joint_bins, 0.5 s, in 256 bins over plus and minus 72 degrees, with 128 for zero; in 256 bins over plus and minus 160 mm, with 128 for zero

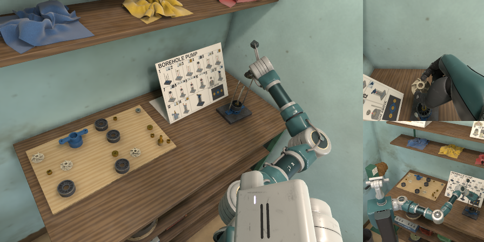R joints 92 133 -75 82 -135 73 -73, 6 -857 261, 36 -53 -77, -82 -57 0, 16, tips 15 25 124, 15 67 125, 7 45 63, -10 43 56, -22 42 51. Torso joints 719. Base. Camera 226 129 886, 4 -69 -72, -98 -18 12

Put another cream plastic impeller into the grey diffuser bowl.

131 129 119 130 125 123 134 3 128 128 128 128 128 128 128 128 130 128 128 129 128 127 130 128 128 128 128
